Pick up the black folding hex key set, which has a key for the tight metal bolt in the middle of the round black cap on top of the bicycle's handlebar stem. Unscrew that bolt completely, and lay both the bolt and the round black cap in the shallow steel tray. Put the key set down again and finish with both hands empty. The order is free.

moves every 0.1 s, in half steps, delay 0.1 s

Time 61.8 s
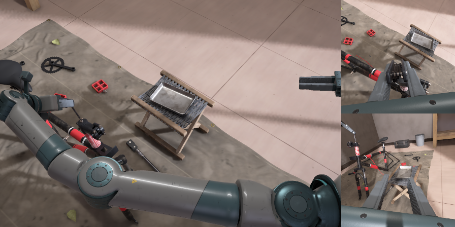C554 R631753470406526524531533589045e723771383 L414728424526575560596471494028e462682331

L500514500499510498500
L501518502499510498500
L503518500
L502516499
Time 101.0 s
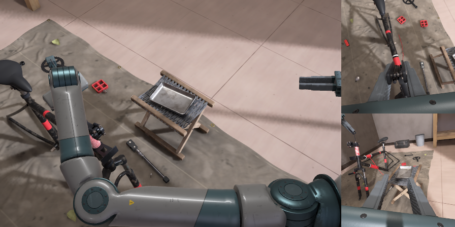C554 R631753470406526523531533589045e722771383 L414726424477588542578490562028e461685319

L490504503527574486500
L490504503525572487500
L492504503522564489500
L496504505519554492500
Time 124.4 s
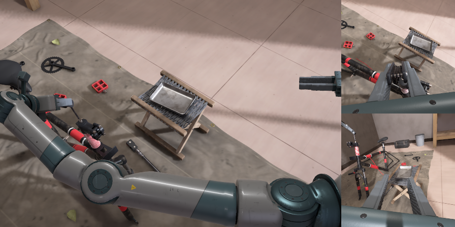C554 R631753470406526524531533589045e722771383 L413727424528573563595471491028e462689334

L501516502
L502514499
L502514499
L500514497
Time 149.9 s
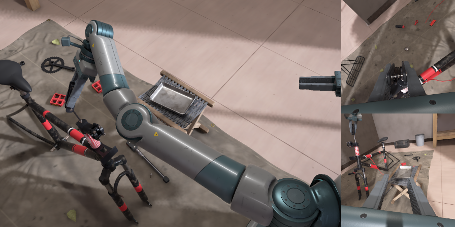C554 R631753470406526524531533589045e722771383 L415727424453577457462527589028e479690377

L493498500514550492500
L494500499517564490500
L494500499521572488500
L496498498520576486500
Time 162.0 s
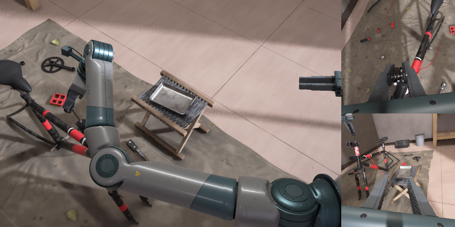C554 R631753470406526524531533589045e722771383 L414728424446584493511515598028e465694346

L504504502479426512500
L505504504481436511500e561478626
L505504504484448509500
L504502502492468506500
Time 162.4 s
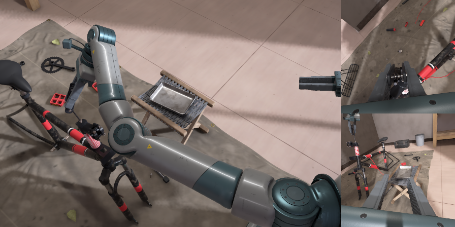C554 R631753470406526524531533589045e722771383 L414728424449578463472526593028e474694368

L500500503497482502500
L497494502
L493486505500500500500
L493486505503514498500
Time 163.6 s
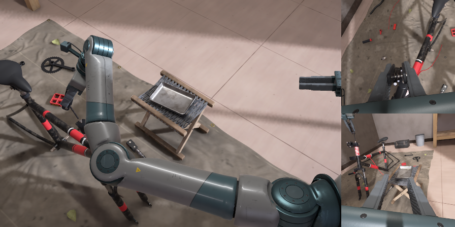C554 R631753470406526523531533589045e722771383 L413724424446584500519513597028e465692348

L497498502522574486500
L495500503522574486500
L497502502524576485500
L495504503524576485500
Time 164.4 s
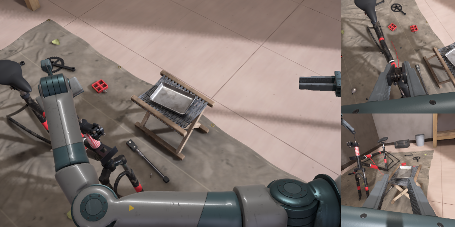C554 R631753470406526523531533589045e722771383 L413724424483583553585485551028e461684315

L491502504525572487500
L493502505523564488500
L496504505520554490500
L500506503515538494500
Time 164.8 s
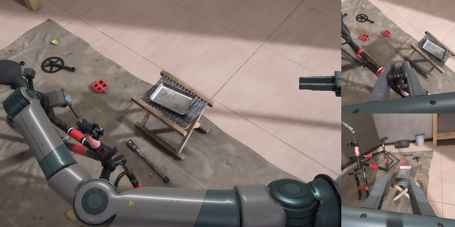C554 R631753470406526524531533589045e722771383 L412724425512575565596474512028e461686320

L501508502508524497500
L501506502504512499500
L498506501
L498504501500502500500
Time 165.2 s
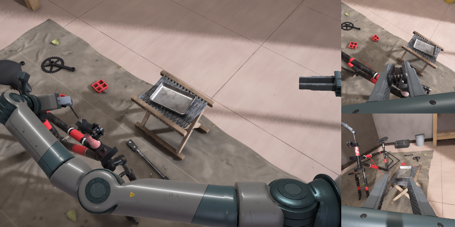C554 R631753470406526524531533589045e722771383 L412724425523572566596472498028e461689328

hold
hold
hold
L498510501502508499500
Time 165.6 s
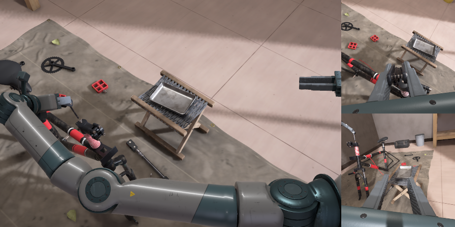C554 R631753470406526524531533589045e722771383 L412724425523572566596472497028e461689329

L500514503503516498500
L502518503505516497500
L502518503
L502516499
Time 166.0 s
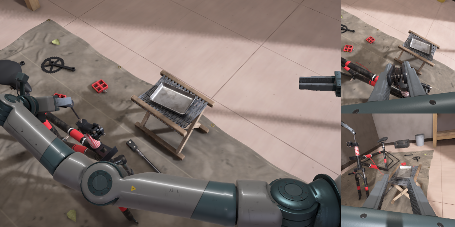C554 R631753470406526524531533589045e722771383 L412726425528570565595471490028e462690334

L502514499
L502514499
L500512500
L500510500
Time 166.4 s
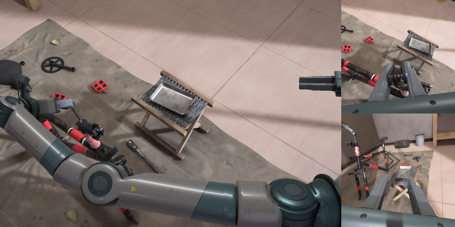C554 R631753470406526523531533589045e722771383 L413727425529570565595471489028e462691334

L497508500499500498500
hold
hold
hold
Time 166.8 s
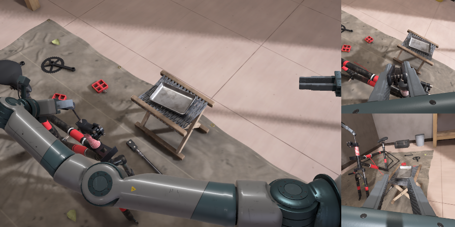C554 R631753470406526524531533589045e722771383 L413728424529570565595470489028e462691334

hold
L497504500495490503500
L497504500492476506500
L496504498484458509500
L498504497483444510500
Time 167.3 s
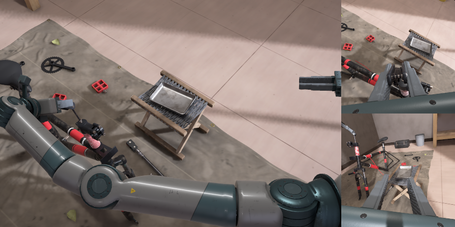C554 R631753470406526523531533589045e722771383 L413728424526571565595471494028e462691330

L498504497479436512500
L500504497479432515500
L500504497478430514500
L500506497478430514500
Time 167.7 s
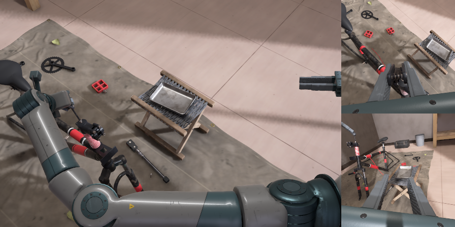C554 R631753470406526524531533589045e722771383 L413728424500579561593478528028e461684315

L500506497477428512500
L499506498477428512500
L499506498478426511500e498532566
L497504500479426512500
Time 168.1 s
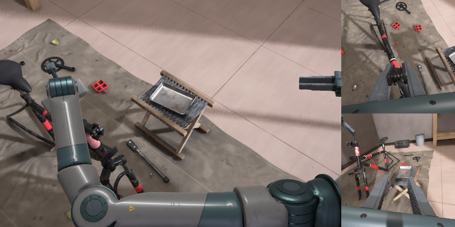C554 R631753470406526523531533589045e722771383 L414728424472585545576491564028e461684315

L499504498479426512500e505532597
L499504498477426512500
L500504500477426512500
L500504500477426512500
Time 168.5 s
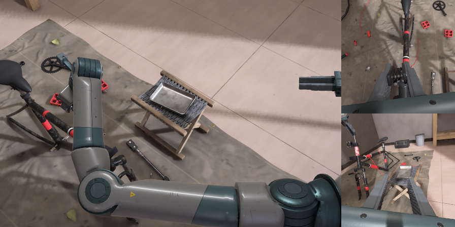C554 R631753470406526523531533589045e722771383 L414727424453586520545504589028e462690330

L502504499479426512500
L502504499479426512500
L503504500479426512500
L503504500478426511500
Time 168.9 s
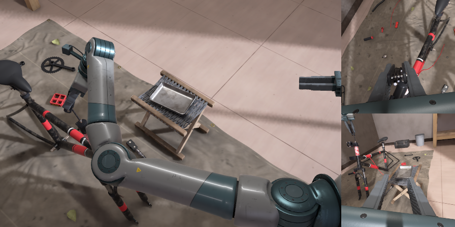C554 R631753470406526524531533589045e722771383 L414727424446583489506517598028e467694351

L504504502483436510500e559480630
L504504502486448508500
L502502503492468506500
L500500503
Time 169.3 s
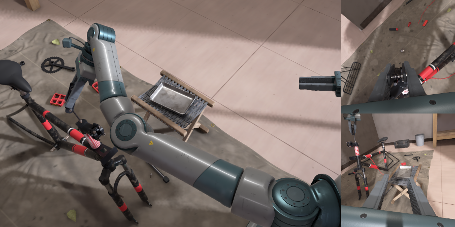C554 R631753470406526524531533589045e722771383 L414727424450577461469526591028e477693373

L498494504498494501500
L493486505500500500500
L493486505503514498500
L492490503508530494500
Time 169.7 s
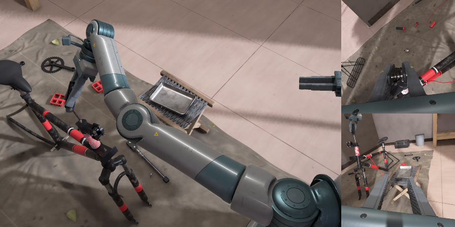C554 R631753470406526524531533589045e722771383 L414726424452576456462527589028e480691377

L493496500514550492500e439508391
L494500499517564490500
L494500499521570488500
L497500500521574485500
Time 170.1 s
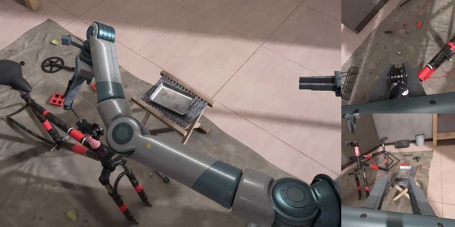C554 R631753470406526523531533589045e722771383 L413724424446579472484522596028e472692365

L496500501521574485500
L497500502522576486500
L496500501522576486500
L497500502522576486500
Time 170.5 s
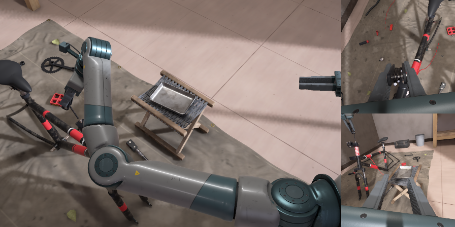C554 R631753470406526523531533589045e722771383 L413724424447585504524511596028e464691343

L495500503522576486500
L495502503524576485500
L495502503525576487500
L495502503525576487500
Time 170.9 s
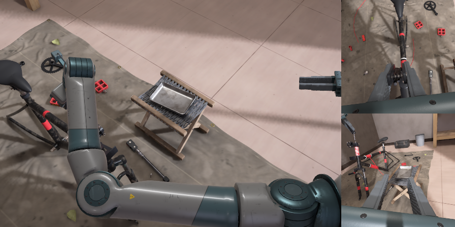C554 R631753470406526523531533589045e722771383 L412724424461586533562498578028e461687324

L494502502525574487500
L492502503527574486500
L492502503527574486500
L492502503525572487500
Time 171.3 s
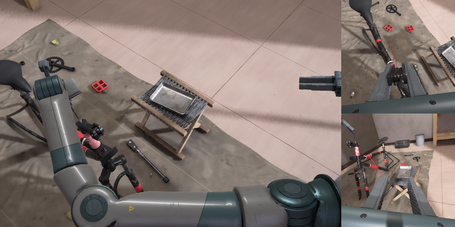C554 R631753470406526524531533589045e722771383 L412724424487582555588484545028e461684315

L493502505522564489500
L496502505519554492500
L499506506514540495500
L502506503509526496500
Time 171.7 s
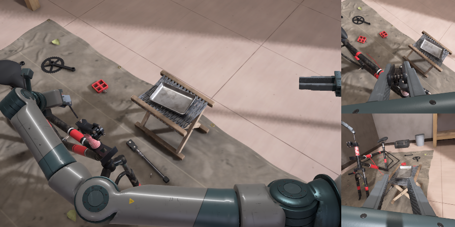C554 R631753470406526524531533589045e722771383 L411724425515575565596473508028e461688324

L501508502
hold
hold
hold
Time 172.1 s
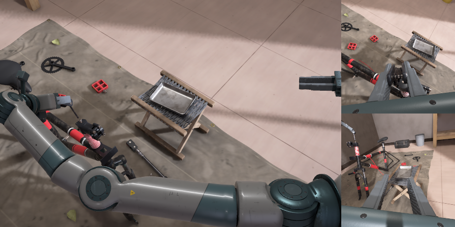C554 R631753470406526524531533589045e722771383 L412724425524571566596471496028e462689330

L498510501502508499500
L501514502503514498500
L504518502
L504518502
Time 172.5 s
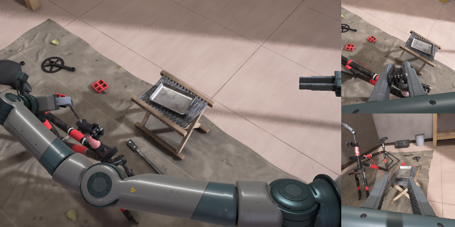C554 R631753470406526524531533589045e722771383 L412725425527571565595471492028e462690333

L502516499
L502514499500502500500
L500514500
L500514500
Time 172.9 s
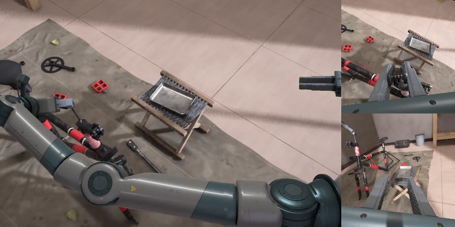C554 R631753470406526524531533589045e722771383 L413727425529570565595471490028e462691334

hold
hold
hold
L497506500496488501500
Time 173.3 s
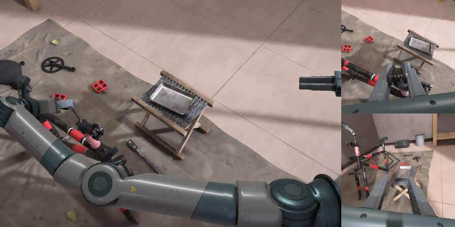C554 R631753470406526524531533589045e722771383 L413728425529570565595471489028e462691334

L496506498492476503500
L495504496486458508500
L498504497483446510500
L499504498479436512500
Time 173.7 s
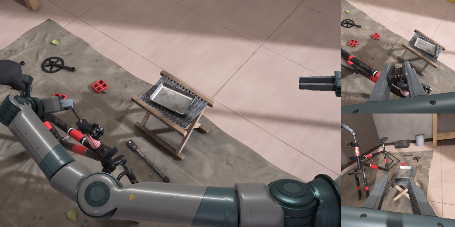C554 R631753470406526523531533589045e722771383 L413728424518574565596472504028e461690326

L500504497478432514500
L500506497478430514500
L500506497478430514500
L500506497477428512500
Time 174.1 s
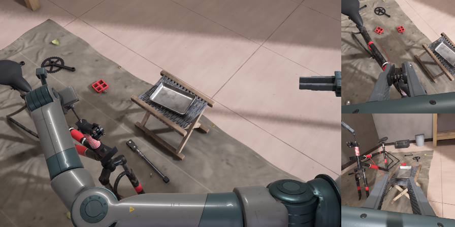C554 R631753470406526524531533589045e722771383 L413728424489581557589482543028e461683313

L499506498477428512500
Re500500500 L499506498477426512500e499530567
L497506500478426511500
L499504498478426511500
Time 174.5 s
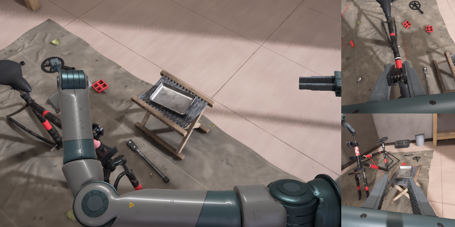C554 R631753470406526523531533589045e722771383 L414727424464586537566495575028e461686318

L499504498477426512500
L500504500477426512500
L502504499477426512500
L502504499478426511500
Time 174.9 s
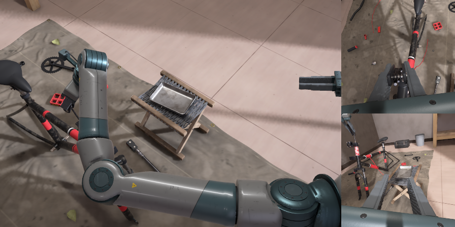C554 R631753470406526524531533589045e722771383 L414727424449586509531509595028e462691335

L502504499479426512500
L503504500479426512500
L504504502479428512500
L504504502480436510500e563480629
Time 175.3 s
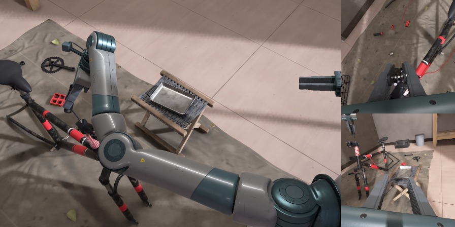C554 R631753470406526524531533589045e722771383 L414727423446581477490521597028e469695357

L505504504484448509500
L504502502491468504500
L501500502497484502500
L497494502
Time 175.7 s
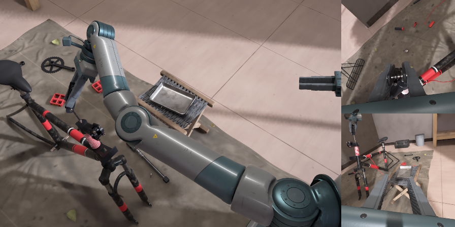C554 R631753470406526524531533589045e722771383 L415727424452576457463527589028e479692376

L493486505
L492486506503514498500
L493492505508530494500
L493498500514550492500e438508389
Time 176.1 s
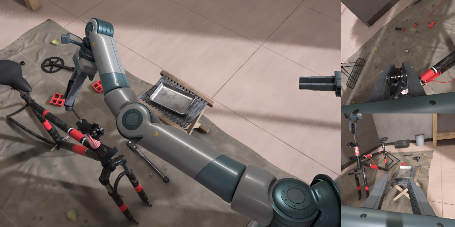C554 R631753470406526524531533589045e722771383 L414725424451577458465527590028e480690377

L494500499517564490500
L494500499521572488500
L497500500520576486500
L496500501521576485500
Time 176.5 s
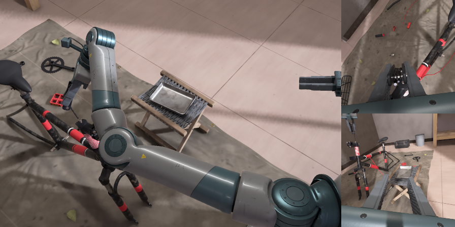C554 R631753470406526523531533589045e722771383 L413724424445582484499518598028e469692359

L497500502522576486500
L497500502522576486500
L497498502522576486500
L497500502522576486500
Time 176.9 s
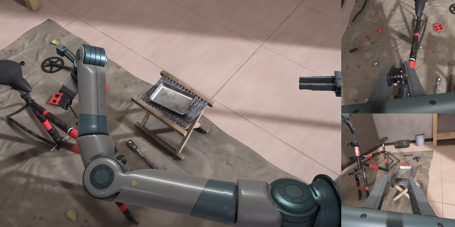C554 R631753470406526523531533589045e722771383 L412724424451586516540506592028e463691337

L497502502524576485500
L497502502524576485500
L495502503525576487500
L494502502525576487500
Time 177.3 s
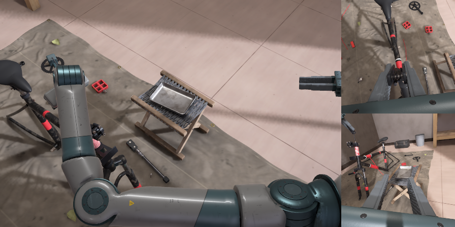C554 R631753470406526523531533589045e722771383 L412724424470585543573492567028e461686320

L492502503527574486500
L493502505527574486500
L493502505525572487500
L493502505523566488500
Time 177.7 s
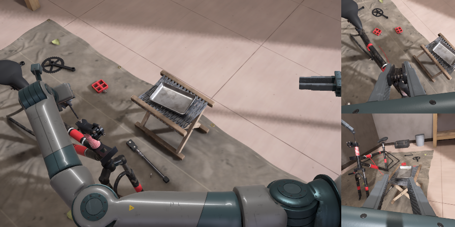C554 R631753470406526524531533589045e722771383 L412724425499579561593478530028e461684316

L496502505519556492500
L500506503514540495500
L502508503508524497500
L501508502503512498500
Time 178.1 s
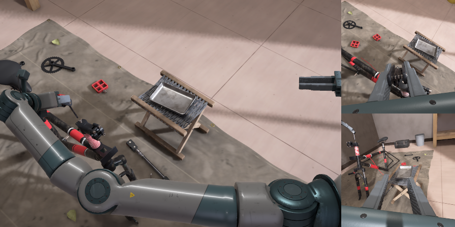C554 R631753470406526524531533589045e722771383 L411724425522572566596472499028e461689328

hold
L498504501
hold
hold
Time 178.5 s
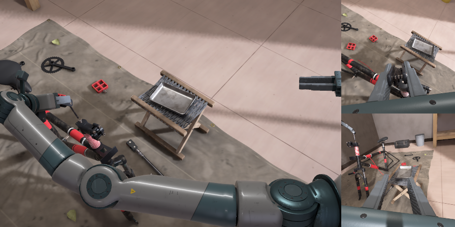C554 R631753470406526524531533589045e722771383 L412724425525571565596471495028e462690332

L498510501502506499500
L501514502503512498500
L502518503503512498500
L503518500
L502516499
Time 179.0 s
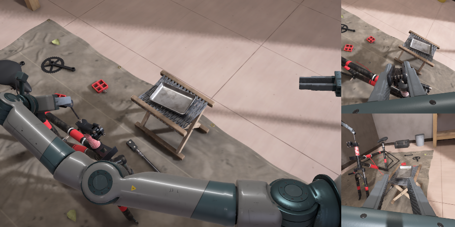C554 R631753470406526524531533589045e722771383 L412725425528570565595470491028e462690335

L500514497
L500512500
L500512500
L500512500
